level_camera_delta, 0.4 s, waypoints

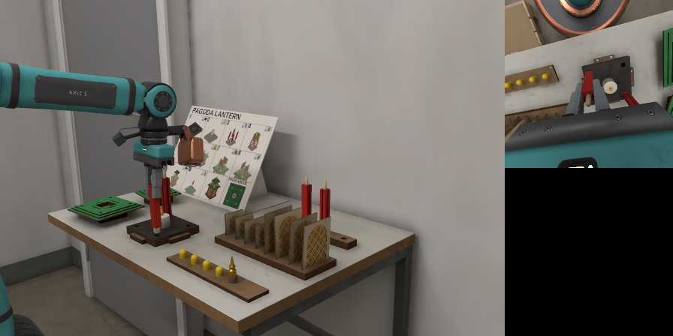R -251 369 1233, -7 100 -6, -68 0 74, 17. Camera 502, -1 25 97, 100 2 0

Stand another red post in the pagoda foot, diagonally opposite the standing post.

R500506500500500500483
